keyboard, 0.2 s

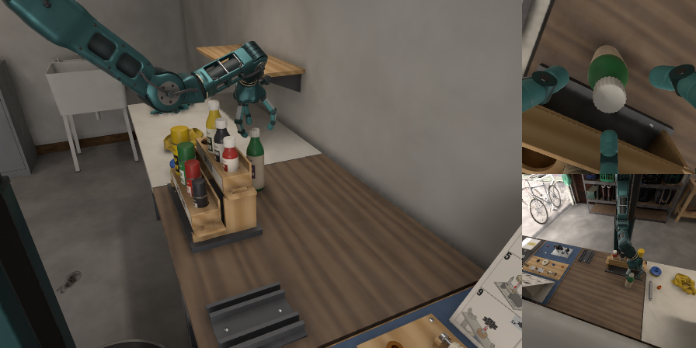R -26 394 1049, 11 99 10, 37 5 -93, 79, tips 0 -48 152, 41 24 152, -41 24 152. Base. Camera 619, -1 47 88, 100 1 0

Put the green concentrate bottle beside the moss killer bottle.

> f40 l1
